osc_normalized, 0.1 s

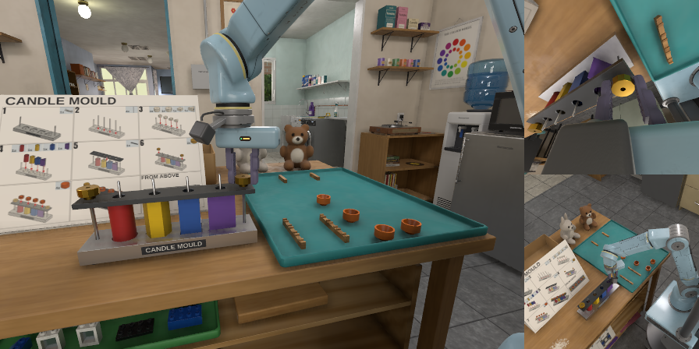R 412 264 114, -1 0 -100, -40 -92 0, 28. Base. Camera -26 321 232, 94 -23 -25, -24 -97 -1

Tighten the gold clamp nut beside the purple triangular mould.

[0.006, -0.003, 0.000, 0.000, 0.000, -0.107, 0.36, 0.000, 0.000, 0.000]
